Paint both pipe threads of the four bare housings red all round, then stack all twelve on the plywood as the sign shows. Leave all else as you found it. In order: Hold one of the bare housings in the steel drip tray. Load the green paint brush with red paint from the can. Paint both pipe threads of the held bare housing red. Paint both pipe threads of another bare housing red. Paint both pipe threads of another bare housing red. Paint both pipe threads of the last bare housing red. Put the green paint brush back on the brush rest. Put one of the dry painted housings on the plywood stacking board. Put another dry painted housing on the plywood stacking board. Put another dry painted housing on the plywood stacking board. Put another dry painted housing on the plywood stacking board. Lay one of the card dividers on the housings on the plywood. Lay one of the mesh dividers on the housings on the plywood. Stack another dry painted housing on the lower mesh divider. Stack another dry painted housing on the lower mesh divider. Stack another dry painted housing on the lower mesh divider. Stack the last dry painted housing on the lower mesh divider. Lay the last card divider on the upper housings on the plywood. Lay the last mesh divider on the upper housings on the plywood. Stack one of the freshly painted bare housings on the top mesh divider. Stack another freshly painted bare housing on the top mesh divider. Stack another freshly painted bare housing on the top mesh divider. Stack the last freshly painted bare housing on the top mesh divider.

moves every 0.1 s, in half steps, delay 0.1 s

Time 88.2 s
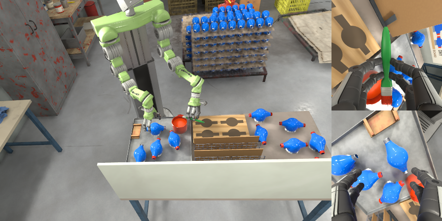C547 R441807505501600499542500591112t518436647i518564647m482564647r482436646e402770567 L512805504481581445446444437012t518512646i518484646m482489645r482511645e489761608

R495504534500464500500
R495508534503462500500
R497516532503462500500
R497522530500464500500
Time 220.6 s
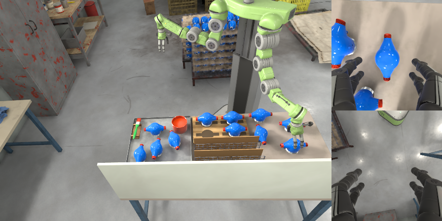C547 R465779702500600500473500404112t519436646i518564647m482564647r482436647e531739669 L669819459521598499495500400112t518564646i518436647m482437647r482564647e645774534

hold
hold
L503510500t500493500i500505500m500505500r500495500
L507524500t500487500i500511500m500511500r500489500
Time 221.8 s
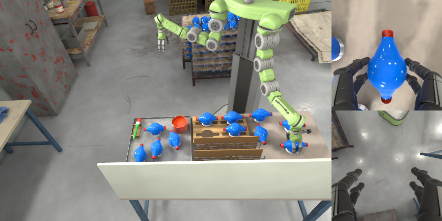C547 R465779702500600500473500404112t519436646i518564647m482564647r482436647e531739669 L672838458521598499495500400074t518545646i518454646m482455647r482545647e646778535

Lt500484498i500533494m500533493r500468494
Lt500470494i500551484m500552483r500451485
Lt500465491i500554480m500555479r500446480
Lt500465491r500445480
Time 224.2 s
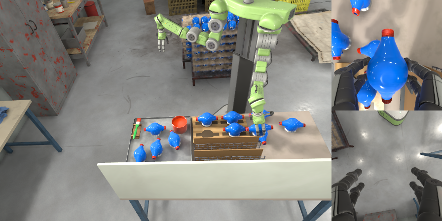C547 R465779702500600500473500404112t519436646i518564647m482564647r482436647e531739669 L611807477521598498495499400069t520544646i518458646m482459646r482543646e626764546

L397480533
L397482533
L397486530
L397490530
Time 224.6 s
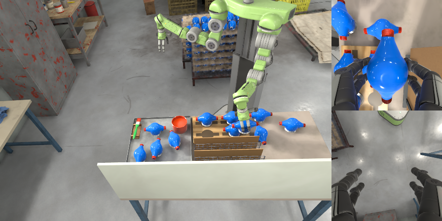C547 R465779702500600500473500404112t519436646i518564647m482564647r482436647e531739669 L586803484521598498495499400069t520544646i518458646m482459646r482543646e618759546

L399494532
L397498533
L399502532i501552480m501552480r501446480
L400510531i501552480m501552480r501446480
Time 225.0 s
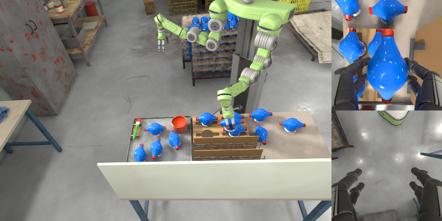C547 R465779702500600500473500404112t519436646i518564647m482564647r482436647e531739669 L565804491522598498495500400069t520544646i518458646m482459646r482543646e607754544

L400518531i501552480m501552480r501446480
L405530530i501552480m501552480r501446480
L415542527i502552480m502552480r502446480
Re497502500 L433556521i502552480m502552480r502446480e452486493
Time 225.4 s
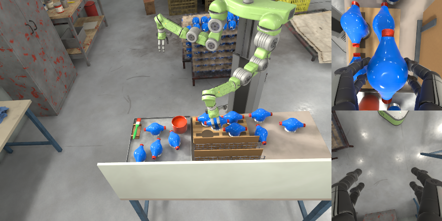C547 R465779702500600500473500404112t519436646i518564647m482564647r482436647e531739669 L546809496522598499495500400069t520544646i518458646m482459646r482543646e594753542

L452562513i502552480m502552480r502446480
L475554507500502503500i502552480m502552480r502446480
L492540503i502552480m502552480r502446480
L500518500i502552480m502552480r502446480
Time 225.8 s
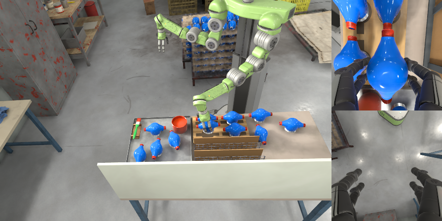C547 R465779702500600500473500404112t519436646i518564647m482564647r482436647e531739669 L537822499522598499494500400069t520544646i518458646m482459646r482543646e589753541

Li502552480m502552480r502445480
Lt498465491i502552480m502552480r502445480
L503496500i502552480m502552480r502445480
Li502552480m502552480r502446480
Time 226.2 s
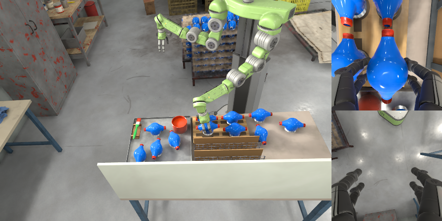C547 R465779702500600500473500404112t519436646i518564647m482564647r482436647e531739669 L537824499521598499494500400069t519544646i518458646m482459646r482543646e589754541

Li502552480m502552480r502446480
Li502552480m502552480r502446481
Li502552480m502552480r502446481
L506494501i502552480m502552480r502446480
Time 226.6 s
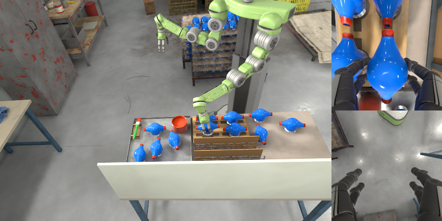C547 R465779702500600500473500404112t519436646i518564647m482564647r482436647e531739669 L537824499521598499494500400069t519544646i518458646m482459646r482543646e589754541

L506492501i502552480m502552480r502446480
Li502552480m502552480r502446481
Li502552480m502552480r502446481
Li502552480m502552480r502446481
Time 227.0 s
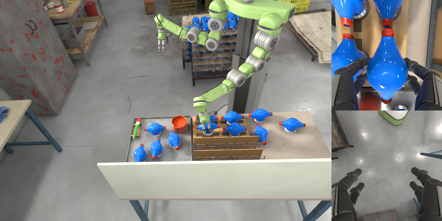C547 R465779702500600500473500404112t519436646i518564647m482564647r482436647e531739669 L537824499521598499494500400069t519544646i518458646m482459646r482543646e589754541

Li503552480m503552480r503446480
L503502500i503552480m503552480r503446480
L503512500501500504500i503552480m503552480r503446481
L503524500i503552480m503552480r503446481
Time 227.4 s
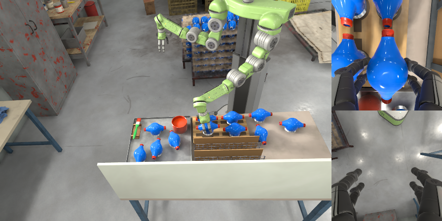C547 R465779702500600500473500404112t519436646i518564647m482564647r482436647e531739669 L537825499521598499494500400069t519544646i518458646m482459646r482543646e590755541

L503534500501500504500i503552480m503552480r503446481
L503532500i503552480m503552480r503446481
L503524500i503552480m503552480r503446481
L502510499i503552480m503552480r503446480
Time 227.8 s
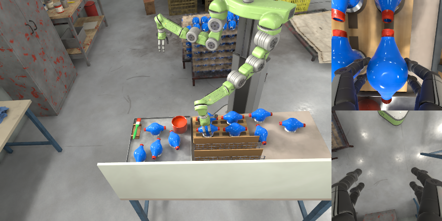C547 R465779702500600500473500404112t519436646i518564647m482564647r482436647e531739669 L537833499518598500494501400069t519544646i518458646m482459646r482543646e590757541

L503502500i503552480m503552480r503446481
Li503552480m503552480r503446480
Li503552480m503552480r503446481
Li503552480m503552480r503446480
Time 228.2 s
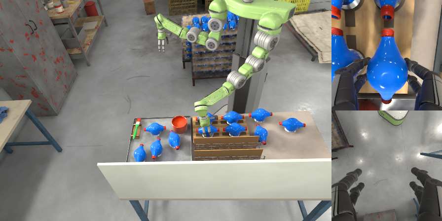C547 R465779702500600500473500404112t519436646i518564647m482564647r482436647e531739669 L537833499518598499494500400069t519544646i518458646m482459646r482543646e590758541

L503500500t499482497i502529494m502529494r502470495
L503498500t500501500i500500501m500501500r500500501
L500494500i500499500m500499500r500501500
L500488500t500501500i500499500m500499500r500501500
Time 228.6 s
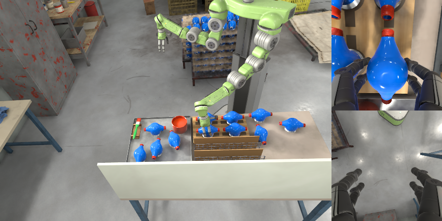C547 R465779702500600500473500404112t519436646i518564647m482564647r482436647e531739669 L537833499518598499494500400073t519545646i518457647m482457646r482545647e590758541

L497476500t500501500i500499500m500499500r500501500
L498466501t500502500i500499500m500498500r500502500
L496452501t500505500i500495500m500493500r500505500
L491436502t499504500m500494500r500504500
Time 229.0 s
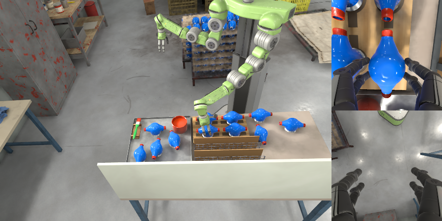C547 R465779702500600500473500404112t519436646i518564647m482564647r482436647e531739669 L536827499518598499494500400079t519548646i518453647m482454646r482547646e590755541

L490432500t499502500
L493446500i500499500
L497468502
L500484500
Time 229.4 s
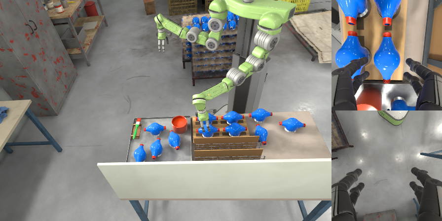C547 R465779702500600500473500404112t519436646i518564647m482564647r482436647e531739669 L534815499518598499494500400084t518550646i518450647m482450646r482550647e588750541

L503496500
hold
hold
hold
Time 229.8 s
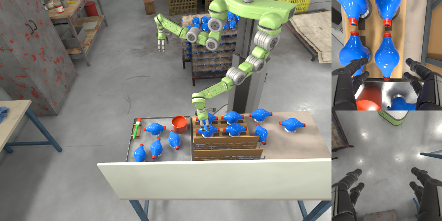C547 R465779702500600500473500404112t519436646i518564647m482564647r482436647e531739669 L534815499518598499494500400084t518550646i518450647m482450646r482550647e588749541

L505484494t500496500i500502500m500503500r500497500
L509466483500500503500t500491500i500508500m500509500r500491500
L518446464499500506500t500488500i500512500m500513500r500488500
L530436450500500507500i500512500m500512500r500488500
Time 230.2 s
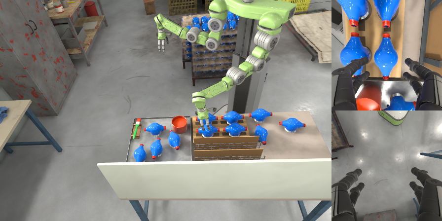C547 R465779702500600500473500404112t519436646i518564647m482564647r482436647e531739669 L535811497517599499494500400074t518544646i518454647m482455646r482545647e589747539

L537426437500500507500t500493500i500512500m500512500r500488500
L540424430500500507500t500491500i500512500m500511500r500489500
L542426426500500507500t500490500i500505500m500505500r500495500
L543430425500500507500t500496500i500505500m500505500r500495500
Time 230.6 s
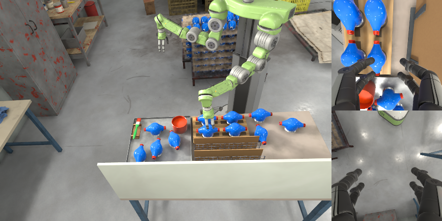C547 R465779702500600500473500404112t519436646i518564647m482564647r482436647e531739669 L543794481511599499494500400046t518531646i518469647m482470646r482531647e593740533

L545432423500500507500i500502500m500501500r500499500
L545436421500500507500t500493498i500514497m500514497r500486497
L548444418499500508500t500498500i500502500m500501500r500499500
L548454418499500508500t500493499i500511498m500510498r500489498
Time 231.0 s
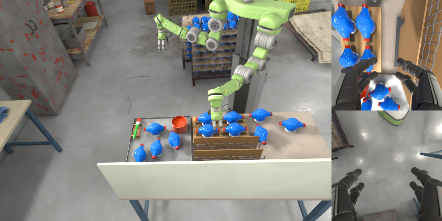C547 R465779702500600500473500404112t519436646i518564647m482564647r482436647e531739669 L551781465505600500494500400033t518526645i518477646m482477645r482523645e597732523

L544478426499500508500t500502501i500495501m500495501r500505501
L537502439500500507500
L525522461499500506500
L514528482m500497501
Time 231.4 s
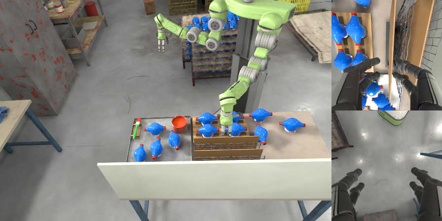C547 R465779702500600500473500404112t519436646i518564647m482564647r482436647e531739669 L558779453500600501494501400037t518527646i518474646m482474646r482526646e601731515

L505522496
hold
hold
hold
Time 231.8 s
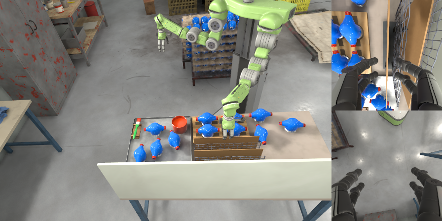C547 R465779702500600500473500404112t519436646i518564647m482564647r482436647e531739669 L559783451500600500494500400039t518528646i518472646m482472647r482528646e601733515

hold
L504512499t500498500i500502500m500503500r500498500e498514497
L506526498t500496500i500505500m500505500r500496500
L504538499t500496500m500505500
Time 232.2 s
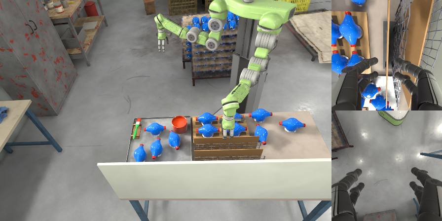C547 R465779702500600500473500404112t519436646i518564647m482564647r482436647e531740669 L559785451500600500494500400038t518527646i518473646m482473647r482527646e601735515

L503540498500500500500t500496500i500505500m500505500r500496500
L503540500t500496500i500505500m500505500r500496500
L503530500t500496500i500505500m500505500r500496500
L503516500t500496500i500505500m500505500r500496500
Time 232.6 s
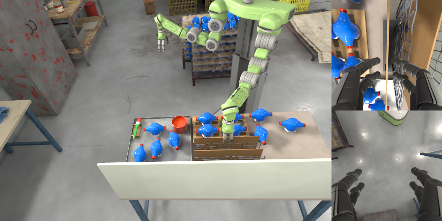C547 R465779702500600500473500404112t519436646i518564647m482564647r482436647e531739669 L559793451500600500494500400025t518521646i518480646m482480647r482521646e601739515

Lt500496500i500505500m500505500r500496500
Lt500496500i500505500m500505500r500496500
Lt500496500i500505500m500505500
Lt500496500i500505500m500505500r500496500
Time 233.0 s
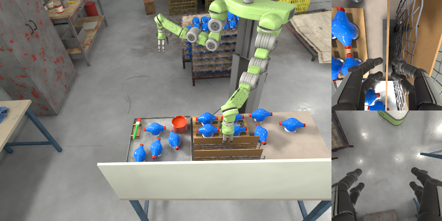C547 R465779702500600500473500404112t519436646i518564647m482564647r482436647e531739669 L559794451500600500494500400014t518516646i518486646m482486647r482516646e601740515

Lt500496501i500505500m500505500r500496501
Lt500496501i500505500m500505500
Lt500495500i500505500m500505500r500496500
Lt500494500i500505500m500506500r500494500
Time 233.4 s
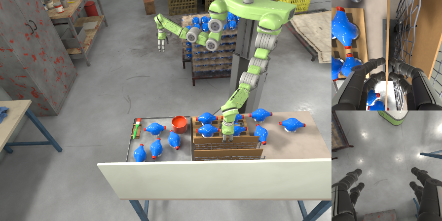C547 R465779702500600500473500404112t519436646i518564647m482564647r482436647e531739669 L559794451500600500494500400005t518512647i518490647m482490647r482513647e601740515

Lt500494500i500505500r500494500
L503496500t500500499i500500499m500501500r500495500
L503482500t500492496i500511495m500512494r500490495
L503462500t500479488i500529482m500530481r500473483
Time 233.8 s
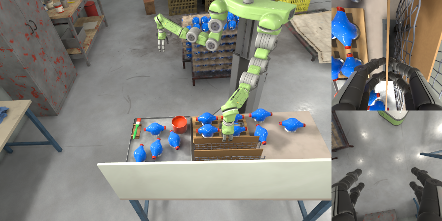C547 R465779702500600500473500404112t519436646i518564647m482564647r482436647e531739669 L559794451500600500494500400002t518509647i518492647m482492648r482509648e601739515

L503432500t500469480i500542468m500543466r500460469
L504410502t500467477i500544463m500545462r500457465
L503404500
L502416503i500544464m500544463r500458467
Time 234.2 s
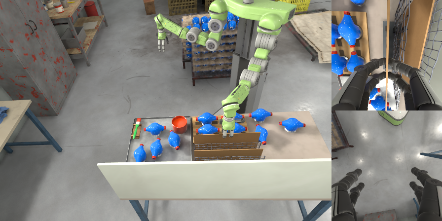C547 R465779702500600500473500404112t519436646i518564647m482564647r482436647e531739669 L559779451500600500494500400000t518507646i518494646m482494646r482507645e601729514

L503436510494500499500
L503458520486500501500
L503476538476500501500
L506482554467500503500
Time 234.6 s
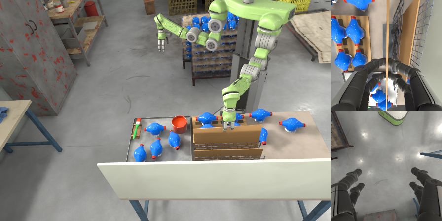C547 R465779702500600500473500404112t519436646i518564647m482564647r482436647e531739669 L559767454499599490494490401000t518507646i518494646m482494646r482507645e602729521

L507490565461498502500
L507498572461498502500
L505506576463500501500
L505510576466500501500
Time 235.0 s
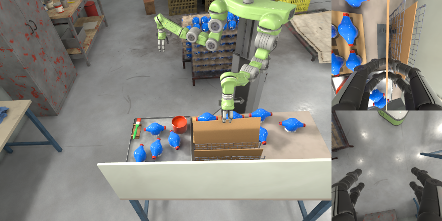C547 R465779703500600500473500404112t519436646i518564647m482564647r482436647e531739669 L560766466498594465495465406000t518507646i518494646m482494646r482507645e608746540

L506512571471500502500
L506514561478500501500
L505514546484500499500
L505516536487500500500
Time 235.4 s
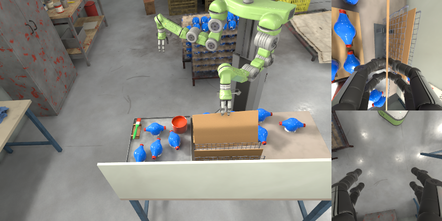C547 R465779702500600500473500404112t519436646i518564647m482564647r482436647e531739669 L560768481497584447495446416000t518507646i518494646m482494646r482507645e614756554

L504524542480500500500
L506534554471500502500
L506544568466498501500
L510548576461498502500
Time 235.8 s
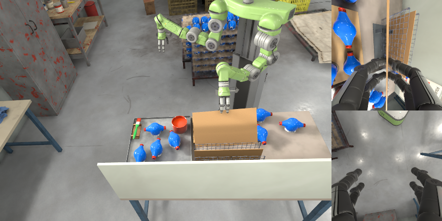C547 R465779702500600500473500404112t519436646i518564647m482564647r482436647e531739669 L561774491496573432496432427000t518507646i518494646m482494646r482507645e623766565

L509554578461500502500
L506558578461502502500
L506562578460500503500
L506564578460500503500
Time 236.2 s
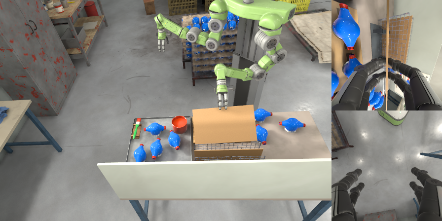C547 R465779702500600500473500404112t519436646i518564647m482564647r482436647e531739669 L562784506495554416497416446000t518507646i518494646m482494646r482507645e638774573

L508568577461500502500
L508570577461500502500
L507574575461498502500
L506578571461498502500
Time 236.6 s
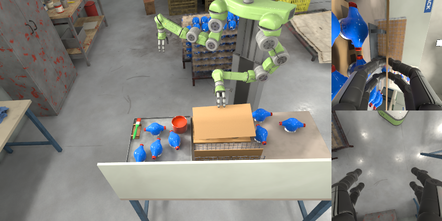C547 R465779702500600500473500404112t519436646i518564647m482564647r482436647e530739669 L563799524494524403499403476000t518507646i518494646m482494646r482507645e643780572

L505574559466500501500
L504568545471500502500
L505554526483498501500
L504540512493498500500
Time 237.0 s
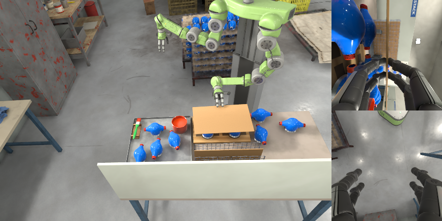C547 R465779702500600500473500404112t519436646i518564647m482564647r482436647e531740669 L563812533494504400500400496000t518507646i518494646m482494646r482507645e636784574

L504520505
L503506500500500500500
hold
hold
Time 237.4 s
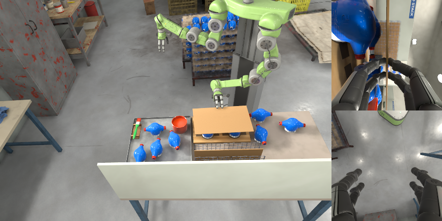C547 R465779702500600500473500404112t519436646i518564647m482564647r482436647e531739669 L563816534494502400500400498000t518507646i518494646m482494646r482507645e635785574

hold
hold
hold
L502500499
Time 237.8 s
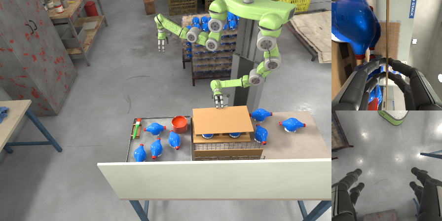C547 R465779702500600500473500404112t519436646i518564647m482564647r482436647e531739669 L563816534494502400500400498000t518507646i518494646m482494646r482507645e635785574

hold
hold
L503500500
hold
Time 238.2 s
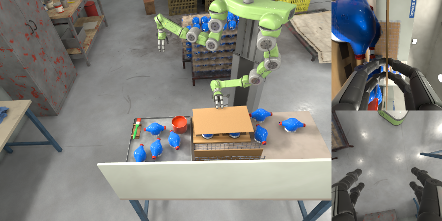C547 R465779702500600500473500404112t519436646i518564647m482564647r482436647e531739669 L563816534494502400500400498000t518507646i518494646m482494646r482507645e635785574

hold
L503508500
L503518500
L503526500
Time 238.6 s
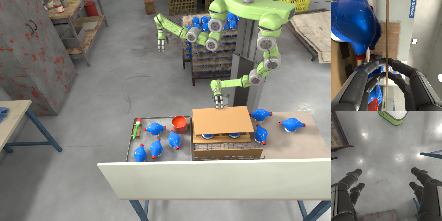C547 R465779702500600500473500404112t519436646i518564647m482564647r482436647e531739669 L563818534494502400500400498000t518507646i518494646m482494646r482507645e634785574

L503526500498500501500
L503524500
L503518500500500500500
L503510500
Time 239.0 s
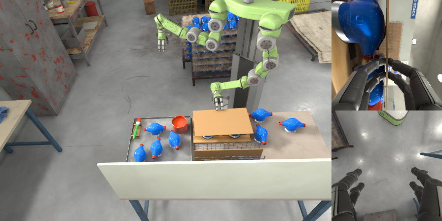C547 R465779702500600500473500404112t519436646i518564647m482564647r482436647e531739669 L563822534494501400500400499000t518507646i518494646m482494646r482507645e632786575

hold
hold
Lt500475485i500536475m500536474r500467477
Lt500491496i500514493m500514493r500487494
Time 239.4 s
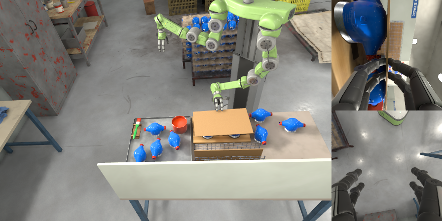C547 R465779702500600500473500404112t519436646i518564647m482564647r482436647e531739669 L563823534494501400500400499000t518507646i518494646m482494646r482507645e632786575

Lt500501500i500500501m500500501r500500501
Lt500501500i500499500m500499500r500501500
Lt500501499i500499499m500499499r500501499
Lt500501499i500498499m500499499r500501499
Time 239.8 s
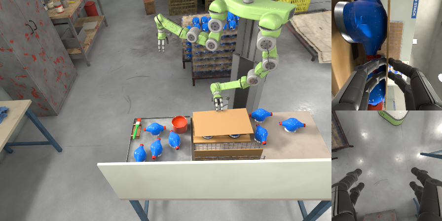C547 R465779702500600500473500404112t519436646i518564647m482564647r482436647e531739669 L563823534494501400500400499002t518510647i518492647m482492647r482510647e632786575

Lt500505499i500494499m500493499r500505499
Lt500508500i500490500m500490500r500508500
Lt500506501i500493501m500492500r500507501
Li500496501r500503501
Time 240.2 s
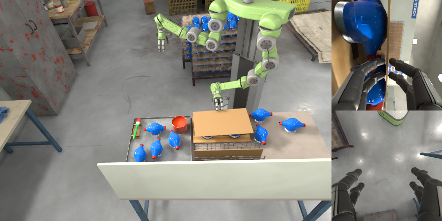C547 R465779702500600500473500404112t519436646i518564647m482564647r482436647e531739669 L563823534494502400500400498014t518516646i518485646m482485646r482515646e632786575

Lm500499500
hold
hold
L503500518t500505500i500494500m500495500r500506500
